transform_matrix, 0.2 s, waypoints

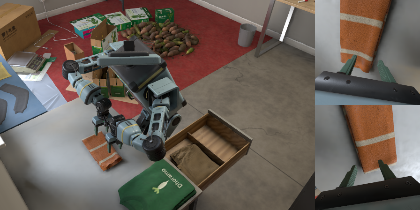R 361 50 243, 19 1 -98, 98 3 19, 62. L 353 212 243, 18 1 -98, -98 -3 -18, 62. Base. Camera 741 1213 1558, -42 -61 -68, -83 55 2
right matrix: -0.034 0.982 0.187 0.361 0.999 0.032 0.013 0.050 0.006 0.188 -0.982 0.243; gripper: 0.062
left matrix: 0.031 -0.982 0.184 0.353 -1.000 -0.030 0.007 0.212 -0.001 -0.185 -0.983 0.243; gripper: 0.062
base: 0.000 0.000 0.000

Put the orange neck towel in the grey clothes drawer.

right matrix: -0.033 0.982 0.187 0.361 0.999 0.032 0.013 0.050 0.007 0.188 -0.982 0.238
left matrix: 0.031 -0.982 0.184 0.353 -1.000 -0.030 0.007 0.212 -0.001 -0.185 -0.983 0.239
